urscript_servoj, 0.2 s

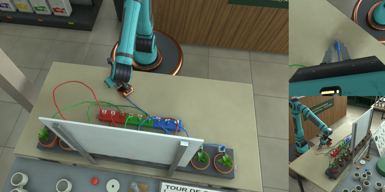R joints 1 -1 118 -24 83 -46, 535 -96 32, -31 -40 -87, -79 61 1, 25. Camera 1138 201 1023, -48 -10 -87, -17 99 -2
servoj([0.0151, -0.0253, 2.0656, -0.4151, 1.4452, -0.8087])
rq_move(198)

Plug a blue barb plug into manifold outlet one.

servoj([0.0159, -0.0153, 2.0853, -0.4159, 1.4130, -0.7982])
